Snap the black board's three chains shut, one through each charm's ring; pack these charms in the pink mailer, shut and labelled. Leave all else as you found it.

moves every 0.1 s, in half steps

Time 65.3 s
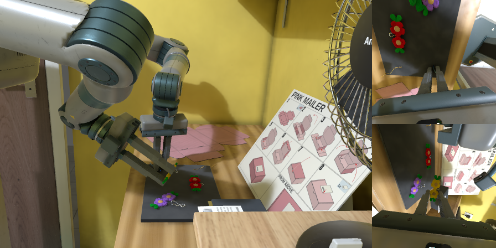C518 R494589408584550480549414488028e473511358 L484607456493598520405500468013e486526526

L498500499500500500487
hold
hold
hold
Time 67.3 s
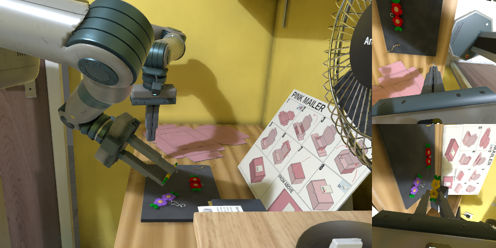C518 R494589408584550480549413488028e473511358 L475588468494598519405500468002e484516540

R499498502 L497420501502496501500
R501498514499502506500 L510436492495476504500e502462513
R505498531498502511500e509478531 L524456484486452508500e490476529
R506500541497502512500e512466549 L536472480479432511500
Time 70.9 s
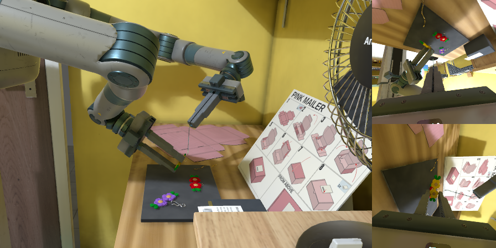C518 R500597442584551480549414488028e473518390 L507568448445559441573500431002e481521544

hold
hold
hold
hold
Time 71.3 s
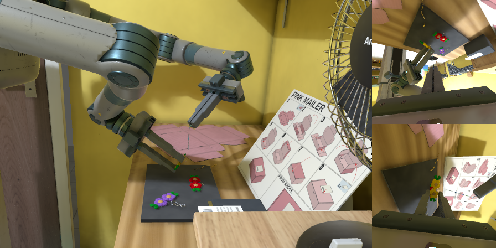C518 R500597442584551480549414488028e473518390 L507568448445559441573500431002e481521544

hold
hold
hold
R498498499
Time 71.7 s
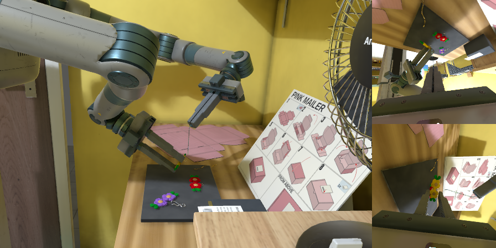C518 R500597442584551480549414488028e473518390 L507568448445559441573500431002e481521544

R504498500 L498504499
R511498502 L498510499
L497514498
L497514498
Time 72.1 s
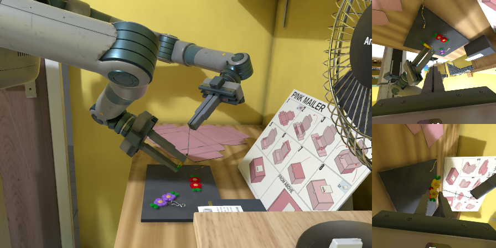C518 R501597442584551480549414488028e473517390 L507570448445559441573500431002e480522544

R501498498 L497514498
L498516499
L498516499
L498518499
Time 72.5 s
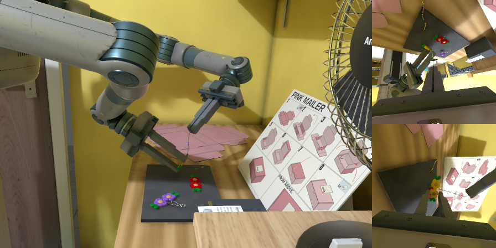C518 R502597442584551480549414488028e473517390 L507573448445559441573500431002e480523544

L497532498
R498500499498500499500 L497548498
L497562498502500501500
R494502499500500500500 L496564500
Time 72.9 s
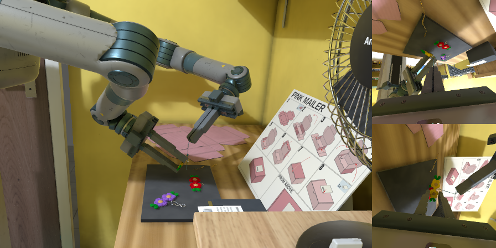C518 R502597442584550480549413489028e473517391 L507581448444558441573500431002e480527542

R482504503503500511500 L482550506
R466508505507500523500 L470534510501500498500
R463510508508500533500 L466522514
R464510506509500538500 L469518516
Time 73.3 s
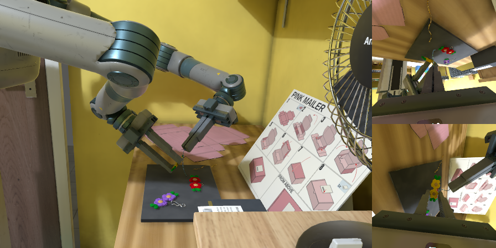C518 R498598443578559481557419486028e473517388 L503587449444559441573500431002e478530544

R469512505508500540500 L475518515
R472512504510500541500 L476518513
R472512504510500541500 L477520512
R472512504510500541500 L476520513
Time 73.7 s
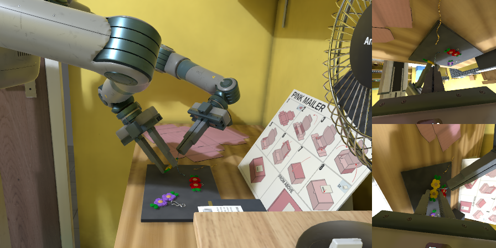C518 R493601444562577485575436482028e474515381 L499591452444559441573500431002e475531547

R472512504511500540500 L475520510
R473512502511500540500e501492461 L475520510
R473512502511500540500 L476520509
R473512502510500541500 L478520510
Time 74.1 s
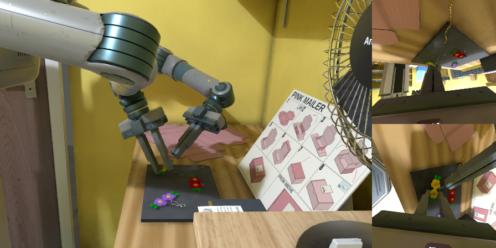C518 R488603445540591490589459479028e474514374 L495595454444559441573500431002e473533550

R472514504510500541500 L478520510
R474512505510500541500 L478520510
R476512504510500537500 L477520507
R480510502510500537500 L480520506
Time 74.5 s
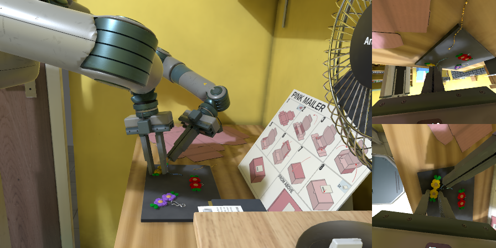C518 R484606446518598495596481477028e474515368 L492599456444559441573500431002e471535552

R480510502510500534500 L482518506
R483510501508500533500 L485516505
R487506502507500523500 L489510503
hold
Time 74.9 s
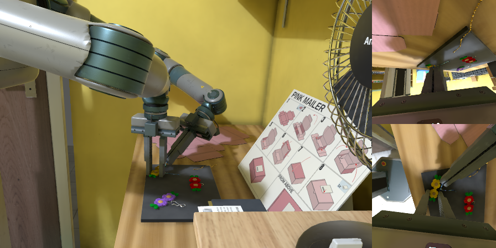C518 R482607446501600500597499477028e473518365 L490602457444559441573500431002e469536553

hold
hold
hold
hold
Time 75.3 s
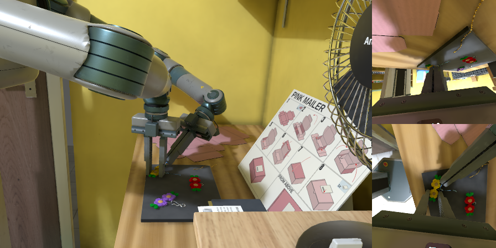C518 R482607446500600500597500477028e472518365 L489602457444559441573500431002e469536553

hold
hold
hold
hold
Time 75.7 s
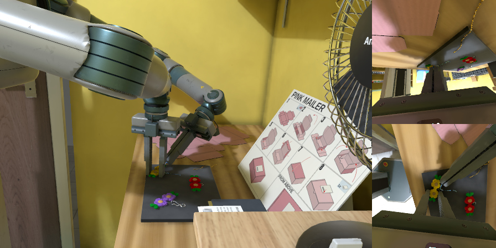C518 R482607446500600500597500477028e472518365 L490602457444559441573500431002e469536553

R497500498500500500515 L490502501
R497498498 L484504504
R497484498 L478506505
R499468497500506500500 L480506506
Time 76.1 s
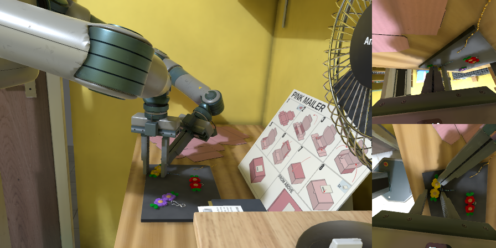C518 R482606446500600500597500477043e472518364 L487603458444559441573500431002e468536555

R508462491501530503500 L485504505
R517466484502560504500
R524476480501582505500
R525484478501592505500
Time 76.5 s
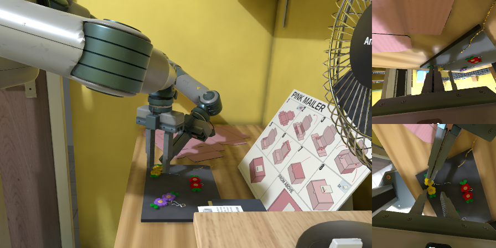C518 R485601444498600501584503446043e472516361 L486603458444559441573500431002e467536556

R527490479501596505500 L497500498
R528492482501596505500
R529494487500596507500
R529498492499594509500
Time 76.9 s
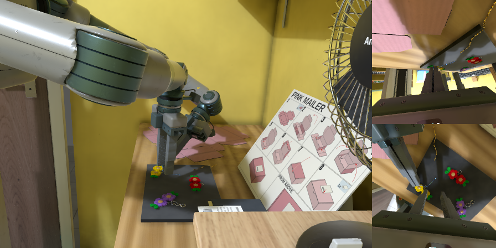C518 R489600442496600504548505412043e471519358 L486603458444559441573500431002e467536556

R529500499499594509500e498512503
R528502503498594508500 Le506496494
R525504513498594508500
R523508521497594510500
